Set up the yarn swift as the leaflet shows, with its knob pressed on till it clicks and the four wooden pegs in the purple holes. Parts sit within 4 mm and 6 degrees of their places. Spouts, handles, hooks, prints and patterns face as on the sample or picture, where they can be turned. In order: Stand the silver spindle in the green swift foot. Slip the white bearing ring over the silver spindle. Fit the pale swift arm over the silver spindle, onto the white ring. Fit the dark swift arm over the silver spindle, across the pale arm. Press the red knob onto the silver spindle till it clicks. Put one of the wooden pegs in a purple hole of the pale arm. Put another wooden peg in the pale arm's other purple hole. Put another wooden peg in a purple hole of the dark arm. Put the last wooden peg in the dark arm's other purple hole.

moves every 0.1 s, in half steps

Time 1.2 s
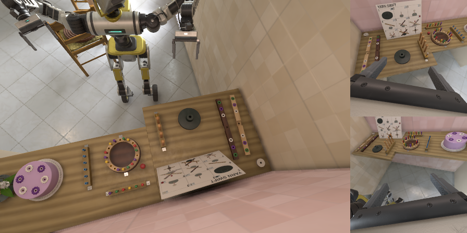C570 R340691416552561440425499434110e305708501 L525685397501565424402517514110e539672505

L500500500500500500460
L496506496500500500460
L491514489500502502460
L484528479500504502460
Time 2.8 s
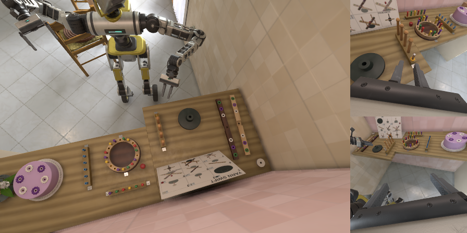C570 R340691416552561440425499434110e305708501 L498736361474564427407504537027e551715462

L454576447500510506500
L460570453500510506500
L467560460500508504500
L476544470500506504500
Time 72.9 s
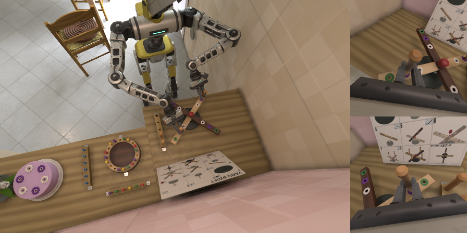C570 R524744311546560435418501443015e433709376 L561744369542562434416499446015e597693443

R500510502 L500512500
R500512500 L500512500
R500512498 L500512500
R500512500 L500512500
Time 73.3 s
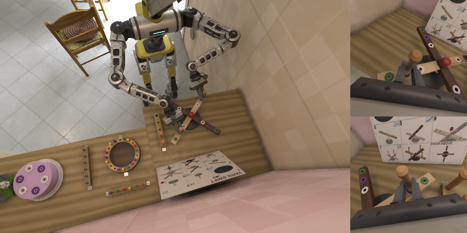C570 R524746311546560435418501442015e433710376 L561746369542562434416499446015e597694443

R500512500 L500514500
R500514498 L500514500
R502514498 L500512500e498498496
R500516500 L502514500
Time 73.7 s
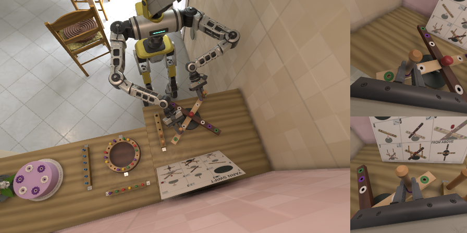C570 R525748311547560435418501442015e434711377 L561748369542562434416499446015e596695442

R500520500 L502518498502500500500
R500526498 L502522498
R502504496502500500500 L502502498502500500500
R502504498502500502500 L502502498502500502500
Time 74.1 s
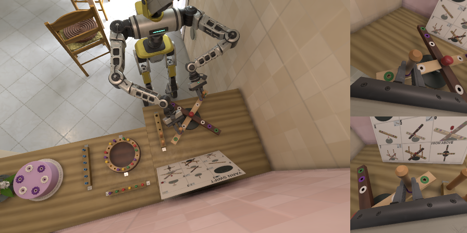C570 R525748311547559434418501442015e433711377 L561748369543561433416500446015e596695442

L502504498
hold
R500504498
hold
R500504500502500500516 L500504500502500500516
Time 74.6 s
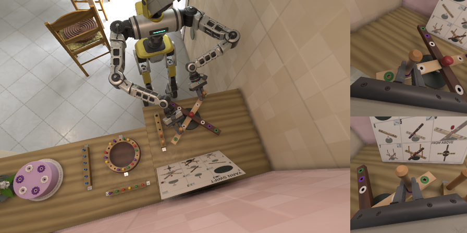C570 R525748311547559434418500442015e434711377 L561748369543562434416499446015e596695442

hold
hold
hold
R498496502 L498496502
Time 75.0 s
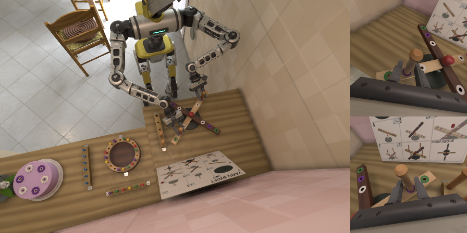C570 R525748311547560435418501442031e434711377 L561749369543562434416500446031e596695442

R494492506 L496492506
R487484515 L491484515
R480472530 L482474527
R467464537 L470468530500502500500
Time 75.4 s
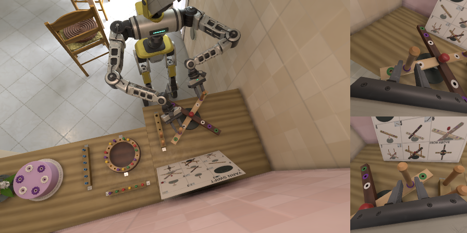C570 R521744316547560435418501442031e429710377 L558744373542562434416500446031e596693442

R440464527500504502500 L448476508500512500500
R415470510502508502500 L426490477500524500500e476490468
R401480495502510502500 L418506452500532500500e463496459
R397484488502510502500 L417514438498534500500e465504460
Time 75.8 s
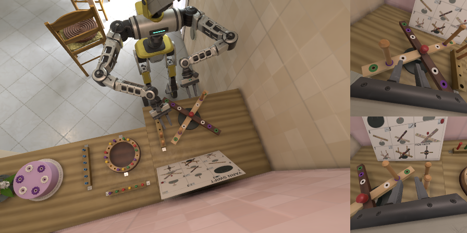C570 R502738317542561433415500447031e413706378 L542743367529562427407500463031e591691436

R397486486504512502500 L419520434498534500500e459512459
R397486484502512500500 L419520434500536500500e463512465
R397488484502510500500 L419520436500536500500e461512467
R401488485502510502500 L417518436498534500500e455514465
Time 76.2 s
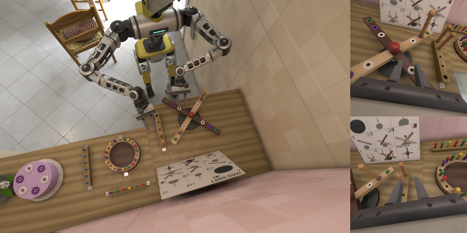C570 R479735314536562430411501455031e397704384 L524747352509562422401500488031e582694428

R411486487502510502500 L419518434498534500500e451514466
R427490489502510502500 L421518432498534500500e449514468
R449494492 L426518427498530500500e448514470
R470498496 L434514423500526500500e444512472
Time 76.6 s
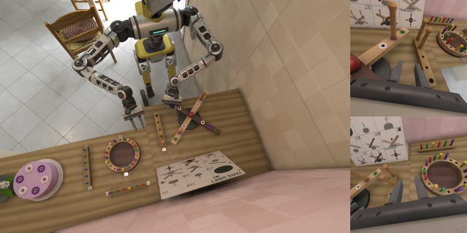C570 R465733312531563429409500460031e388702390 L507751337491561421401500511031e571697420

R488498497500502500500 L442510418500522500500e434512471
L450508417498518502500e430512473
R500500500e500496500 L462506425498512502500e430510477
L475502436500506500500
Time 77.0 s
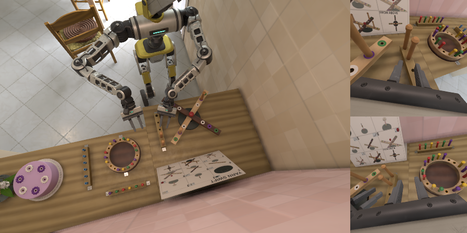C570 R464732311531563429408500460031e387702390 L497753320482561423403499523031e556699414

L487502455
L494502470
L501500484
hold
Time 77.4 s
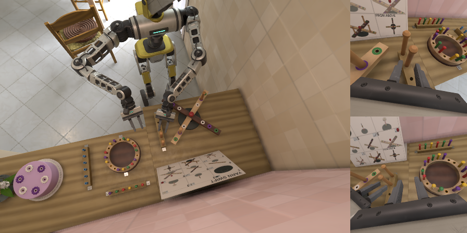C570 R464733312531563429408500460031e387701390 L496753314482561423403500523031e548701412

hold
hold
hold
Re502506498 L497506492498500500500
L495512484
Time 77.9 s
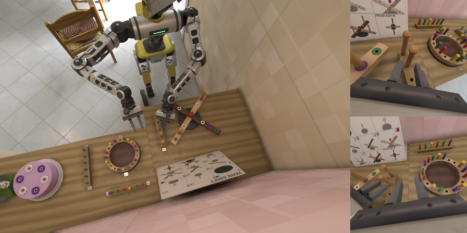C570 R464733312531563429408500460031e387702390 L496754313482560422403500523031e547702412

L492520473
L492524467498500498500
L492526473
L495518480
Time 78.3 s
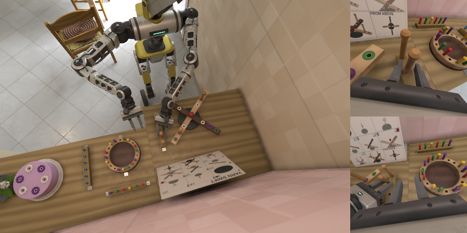C570 R464733312531563429408500460031e387702390 L494759307482560422403501523031e537708412

L499508490
L500502498
L500500500
hold
L500500500500500500469
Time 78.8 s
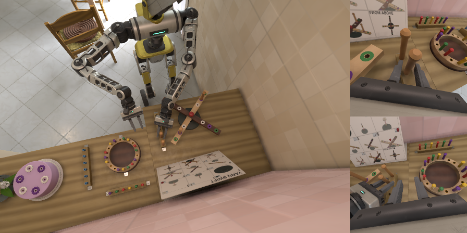C570 R464733312531563429408500460031e387702390 L494759306482560422403501523031e534710412

hold
hold
hold
L500498500
L500488500
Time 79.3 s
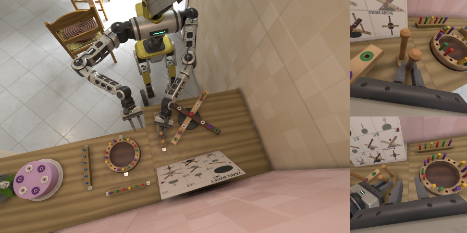C570 R464733312531563429408500460031e387702390 L494759306482560422403501523015e534710412

L502476500
L500460500
R502500500 L500450504
R506504498 L506452526
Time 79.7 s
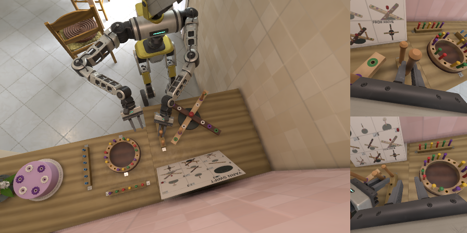C570 R464733311531563429408500460031e387702390 L494750307482560422403501523015e538705412

R512506497500498500500 L514458549
R522512494500496500500 L529464562500498502500
R533522490500494500500 L547470569
R549534482500492500500 L571476559502496500500e592458529
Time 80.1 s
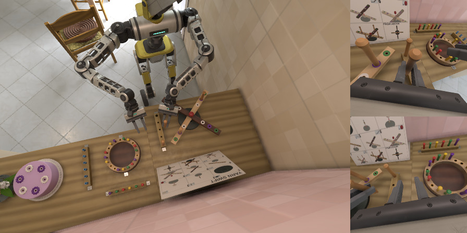C570 R470737310533563430410500457031e390703388 L502742321483559421402500522015e557694415

R564540477498490500500 L593482535502494500500e583466534
R572546477498488498500 L605488514500494500500
R574548476498488498500 L608492502500492500500
R569542479498490500500 L608490496502492500500
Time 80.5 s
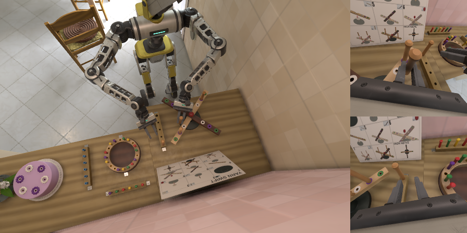C570 R486747304540562433414500449031e402708382 L525739324487560421401500516015e574690422

R557534482498490500500 L608492494502492500500e546492531
R543528487498492498500 L610492494500492500500e542490531
R527518490 L608492492500492500500e538494531
R516510495500498500500 L608492492500492500500e532498526
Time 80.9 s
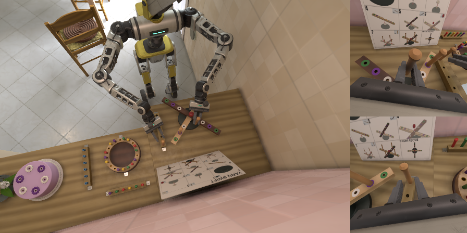C570 R494752302543561434416500445031e411711379 L549737323492560421401500510015e583688429

L608492492500492500500e530500528
L598498495500492500500e524504520
L578516496500494500500e515510511
L552528496
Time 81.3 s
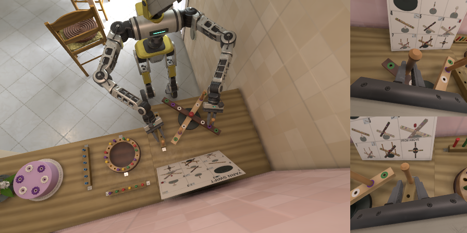C570 R495752302543561434416500445031e412711379 L569739322495560420400500506015e588689433

L522530498
L504522500
R500500500 L500510500
hold
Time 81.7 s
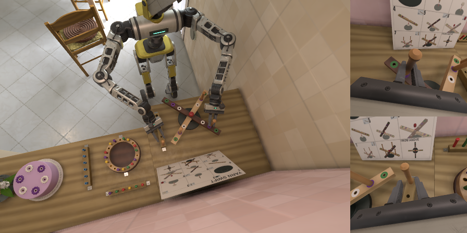C570 R495752302543561434416500445031e412711379 L570743322496560420400500505015e589692433

hold
hold
R504506494
R509514485498500500500
R514526479
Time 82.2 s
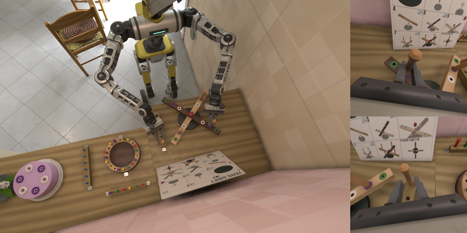C570 R496754299543561434416500445031e414712379 L570743322496560420400500505015e589692433

R516530473
R514524477
R511518485
R505510492
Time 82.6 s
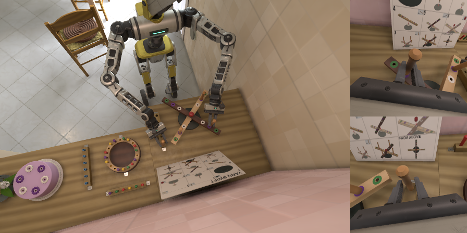C570 R499759295543561434416500445031e421715378 L570743322495560420400500506015e589692433

hold
hold
hold
R498500500500500500469
hold
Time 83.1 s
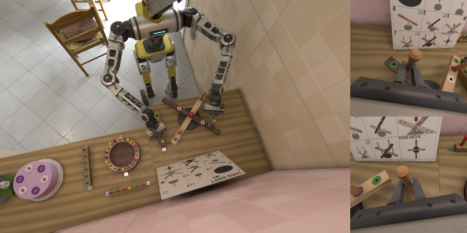C570 R499760295543561434416500445015e421715378 L570743322495560420400500506015e589692433

R500500500
hold
R500494500
R500482500
R500468500
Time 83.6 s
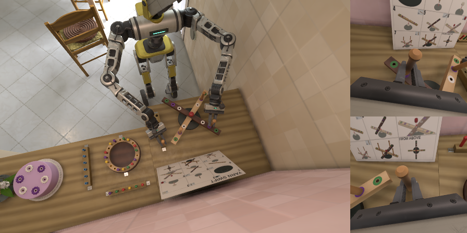C570 R499759295543561434417500445015e421714378 L570743322495560420400500506015e589692433

R502454502500498500500
R508448521500492500500
R514452557500482500500
R520462585500474500500
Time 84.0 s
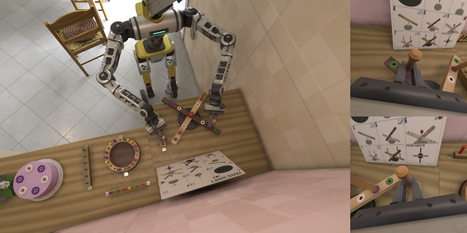C570 R501747301548561437420500439015e416710378 L570743322495560420400500506015e589692433

R525474600500468500500
R530480608502466500500e457486511
R530482610502466500500e461482511
R528480610500464500500
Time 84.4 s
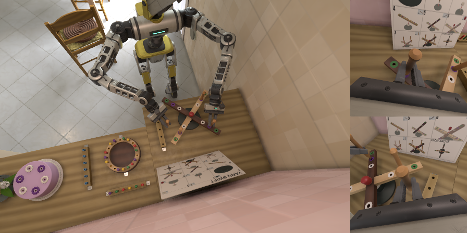C570 R506742324562561450437499422015e406707380 L570743322495560420400500506015e589692433

R528482610502464500500
R528480608502466500500
R528480608500466500500
R525490598500468500500
